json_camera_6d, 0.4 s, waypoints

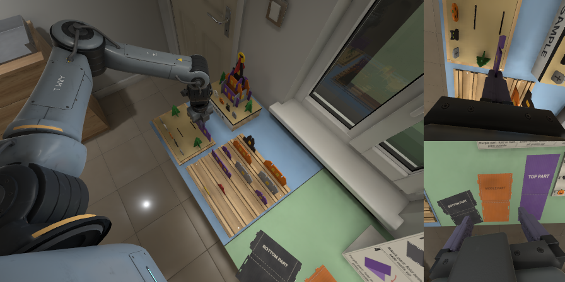R 415 448 426, 0 45 89, 68 66 -33, 94. L -46 -76 799, 0 46 89, 83 -49 26, 3. Base. Head 47 63. Camera 837, 0 -46 -89
{"right": {"position": [0.415, 0.448, 0.426], "rotation": [0.736, -0.603, 0.307, 0.676, 0.657, -0.332], "gripper": 0.094}, "left": {"position": [-0.046, -0.076, 0.799], "rotation": [-0.555, -0.741, 0.378, 0.832, -0.493, 0.256], "gripper": 0.003}, "base": [0.000, 0.000, 0.000], "head": [0.828, 1.098]}

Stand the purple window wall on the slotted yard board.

{"right": {"position": [0.416, 0.447, 0.426], "rotation": [0.736, -0.603, 0.307, 0.677, 0.657, -0.333], "gripper": 0.094}, "left": {"position": [-0.092, -0.118, 0.875], "rotation": [-0.556, -0.742, 0.374, 0.831, -0.495, 0.254], "gripper": 0.000}, "base": [0.000, 0.000, 0.000], "head": [0.827, 1.098]}
